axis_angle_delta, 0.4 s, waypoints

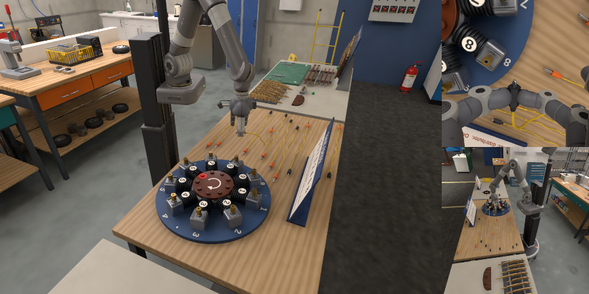R 417 -263 1035, -1 0 -100, -18 98 0, 6, tips 0 -17 158, 30 95 176, 0 12 160, -30 95 176. Base. Camera 525 -1292 1644, -16 82 -56, 98 18 0

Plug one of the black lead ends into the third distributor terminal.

position: -1.0 -3.6 -5.6; rotation: 0.03 -0.05 -1.00 2.4; gripper: 0.0; thumb: 0.0 1.2 -0.7; index: 0.0 0.0 0.0; middle: 0.0 -1.9 -1.2; ring: 0.0 0.0 0.0
base: 0.0 0.0 0.0
